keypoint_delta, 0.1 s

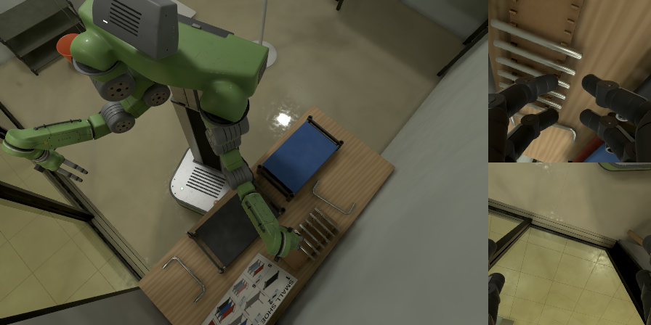R -684 1064 359, 0 100 0, 92 0 -39, 126, tips 18 -74 147, 18 74 147, -18 74 147, -18 -74 147. L 234 1177 108, 36 92 17, -84 23 50, 20, tips 19 18 147, 18 -18 147, -18 -18 147, -18 18 146. Base. Camera 1303, 3 94 35, 100 -3 0

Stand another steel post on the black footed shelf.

R500500500500500500500500500 L516506496480506496494504505t500500500i500500500m500500500r500500500 B500500500
